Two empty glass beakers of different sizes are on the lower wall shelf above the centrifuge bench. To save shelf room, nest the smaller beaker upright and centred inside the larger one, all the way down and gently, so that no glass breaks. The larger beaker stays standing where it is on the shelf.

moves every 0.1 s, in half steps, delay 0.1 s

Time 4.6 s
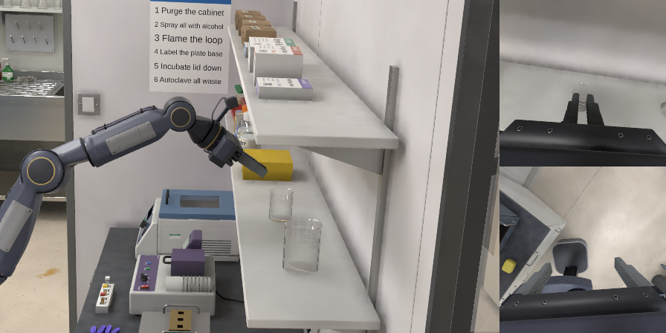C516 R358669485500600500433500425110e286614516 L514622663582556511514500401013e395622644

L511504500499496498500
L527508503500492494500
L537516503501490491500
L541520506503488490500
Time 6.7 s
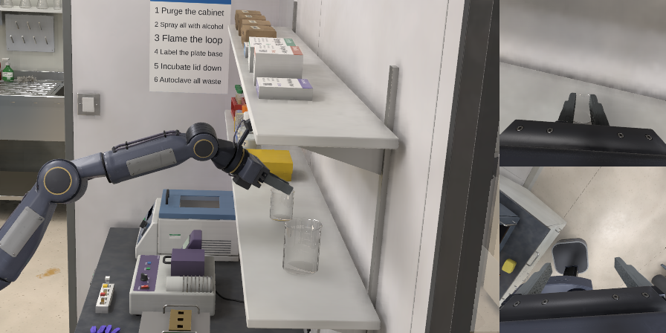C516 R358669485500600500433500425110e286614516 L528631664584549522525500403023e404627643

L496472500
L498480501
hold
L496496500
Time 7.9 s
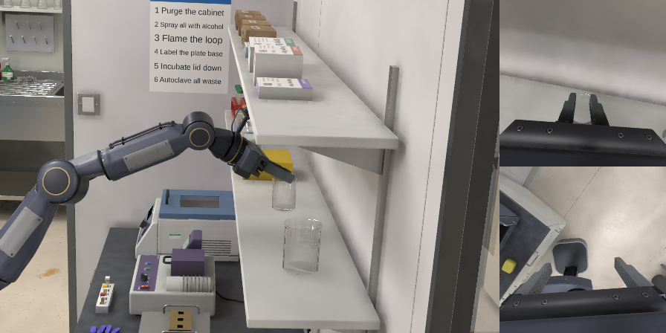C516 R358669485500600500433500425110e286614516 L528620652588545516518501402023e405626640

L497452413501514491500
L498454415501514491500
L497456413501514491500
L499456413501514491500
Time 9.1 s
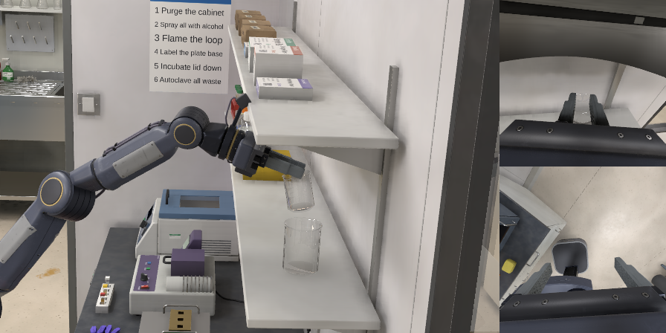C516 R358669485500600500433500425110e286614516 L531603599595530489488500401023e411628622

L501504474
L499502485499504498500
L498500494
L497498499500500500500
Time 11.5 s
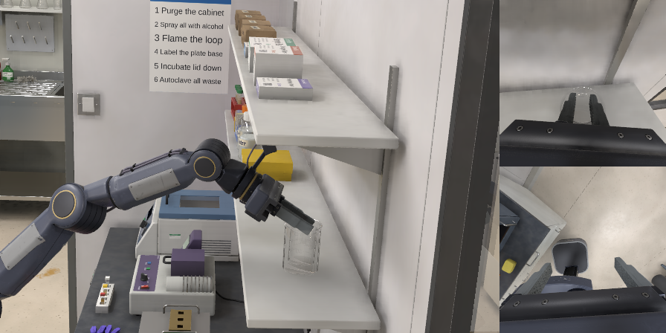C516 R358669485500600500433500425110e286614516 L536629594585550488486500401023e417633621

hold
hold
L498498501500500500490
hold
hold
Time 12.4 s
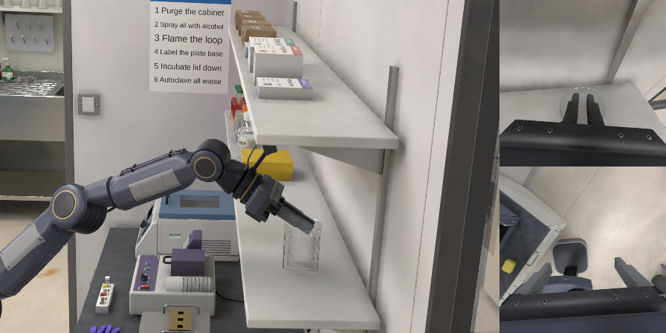C516 R358669485500600500433500425110e286614516 L536629594585551488486500401013e417634620

L485490501
L478482504
L464472505
L451466506
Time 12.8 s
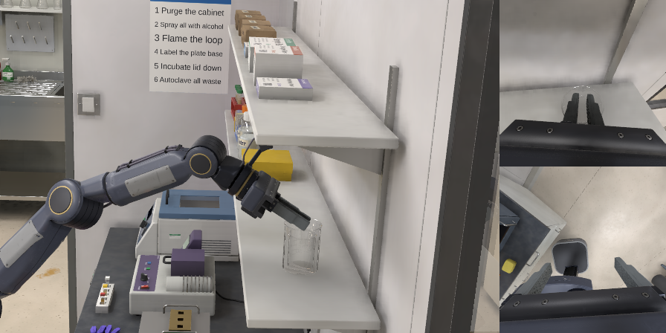C516 R358669485500600500433500425110e286614516 L532626595585550488486500401013e414630623

L432466507
L418470503500500500540e430454546
L413480503500500500540e427460545
L419488501500500500540
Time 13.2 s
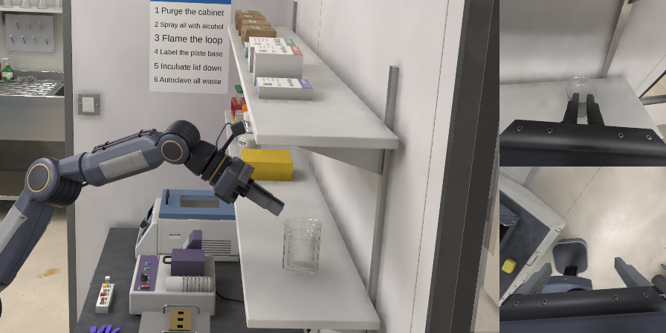C516 R358669485500600500433500425110e286614516 L514620596586550488486500401019e399620632

L434494501501502502540
L447496501501502502540
L470498501500500500540
L489498500500500500540
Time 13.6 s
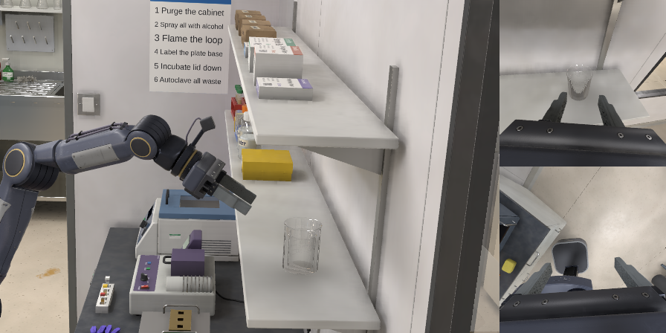C516 R358669485500600500433500425110e286614516 L505619596586550488485501401076e389616636

L498498501498500501540
L498498501498500501527
L496498501500500500500
L496498501
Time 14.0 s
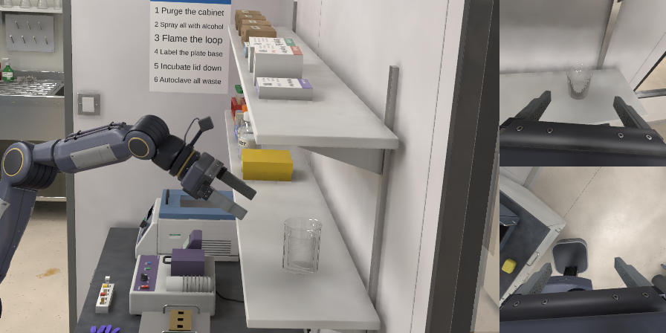C516 R358669485500600500433500425110e286614516 L505620596585550487485500401110e389616636

hold
hold
hold
hold
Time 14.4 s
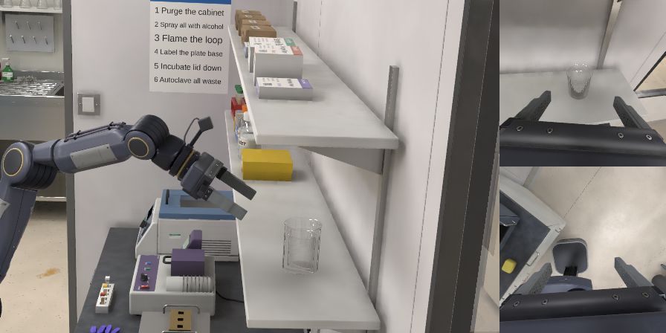C516 R358669485500600500433500425110e286614516 L505620596585550487485500401110e389616636

hold
hold
hold
hold
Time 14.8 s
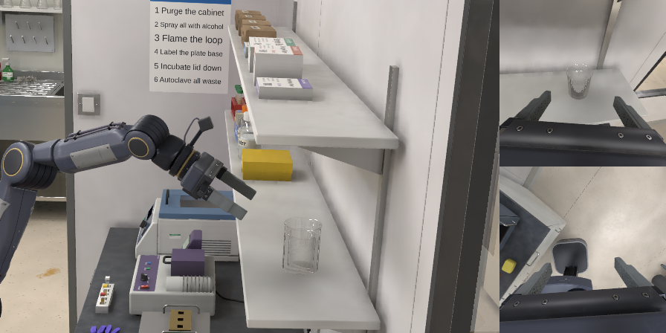C516 R358669485500600500433500425110e286614516 L505619596585550487485500401110e389616636

done
